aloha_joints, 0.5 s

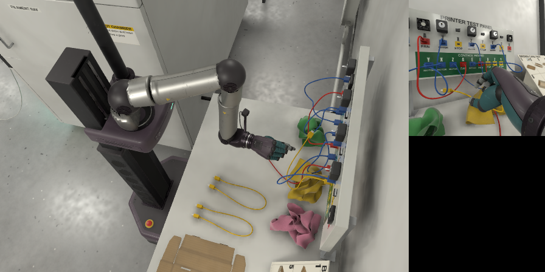R joints -18 80 0 105 25 -98 41, 594 98 124, 86 26 -44, 50 -57 65, 14, tips 15 26 124, 15 67 126, 6 43 74, -10 40 66, -21 39 60. Torso joints 806. Base. Camera 635 -531 1276, -27 45 -85, 94 30 -14
[-0.309, 1.404, 0.001, 1.834, 0.442, -1.705, 0.711, 0.15, 0.015, 0.026, 0.124, 0.015, 0.067, 0.126, 0.006, 0.043, 0.074, -0.010, 0.040, 0.066, -0.021, 0.039, 0.060, 0.806, 0.000, 0.000, 0.000]

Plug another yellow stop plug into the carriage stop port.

[-0.309, 1.419, -0.004, 1.770, 0.431, -1.658, 0.693, 0.14, 0.015, 0.027, 0.124, 0.015, 0.066, 0.125, 0.006, 0.044, 0.074, -0.010, 0.040, 0.066, -0.021, 0.039, 0.060, 0.806, 0.000, 0.000, 0.000]
